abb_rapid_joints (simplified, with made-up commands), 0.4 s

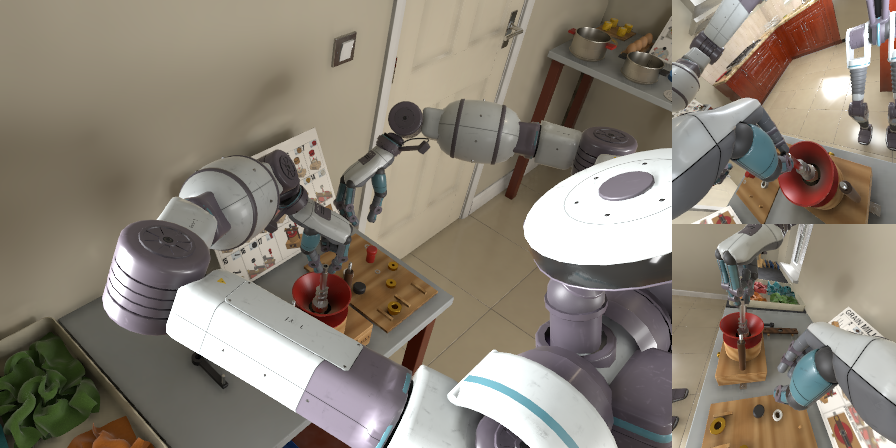R joints 97 63 -82 91 120 -65 -37, 678 -301 1001, -27 14 -95, 47 88 -1, 24, tips 21 36 153, 30 80 155, 6 80 154. L joints 123 23 -112 94 -39 60 96, 597 -86 1034, -1 -5 -100, 69 73 -5, 0, tips 22 -44 153, 24 -71 155, 9 -56 79. Torso joints 496. Base. Camera -22 675 1992, 47 -59 -65, -72 -69 11
T_ROB_R: MoveAbsJ [96.7,62.7,-82.2,91.2,119.5,-65.1,-37.3], v10, fine, tool0;
T_ROB_R: g_MoveTo 24.1;
T_ROB_R: Set_thumb [21.3,35.6,153.2];
T_ROB_R: Set_index [30.0,80.1,154.6];
T_ROB_R: Set_middle [6.1,80.2,154.4];
T_ROB_L: MoveAbsJ [122.5,23.3,-112.2,94.3,-38.5,59.9,95.9], v10, fine, tool0;
T_ROB_L: g_MoveTo 0.0;
T_ROB_L: Set_thumb [22.4,-43.9,152.8];
T_ROB_L: Set_index [24.2,-71.2,154.6];
T_ROB_L: Set_middle [8.8,-56.2,78.6];
Set_torso [496.0];
Set_base [0.0,0.0,0.0];

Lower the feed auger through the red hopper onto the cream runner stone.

T_ROB_R: Set_thumb [21.4,35.7,153.2];
T_ROB_R: Set_middle [6.0,80.7,154.5];
T_ROB_L: MoveAbsJ [122.1,23.3,-112.3,94.2,-38.9,59.5,95.6], v20, fine, tool0;
T_ROB_L: Set_thumb [26.6,-71.0,141.8];
T_ROB_L: Set_index [29.4,-44.6,142.7];
T_ROB_L: Set_middle [8.8,-56.3,78.7];
Set_base [0.2,0.0,0.0];
